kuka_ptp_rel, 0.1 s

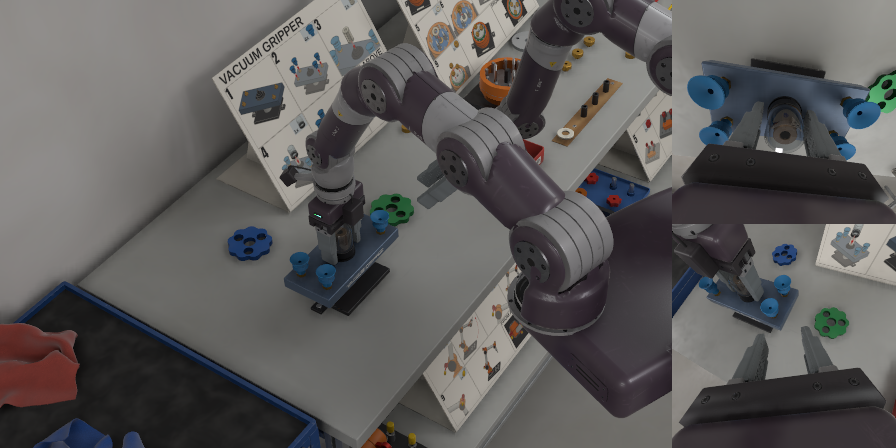R joints -23 60 -1 106 135 34 15, 513 98 154, 39 59 -70, 83 -56 0, 47. L joints 9 66 1 81 1 32 -168, 536 266 95, 0 -1 -100, 37 -93 1, 55. Torso joints 859. Base. Camera -716 896 1432, 66 -33 -68, -51 -86 -8

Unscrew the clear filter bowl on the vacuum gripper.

L: PTP_REL {A1 -0.13, A2 -0.16, A3 0.13, A4 0.26, A5 -0.23, A6 -0.64, A7 0.07}
L: GRIP(15.3)
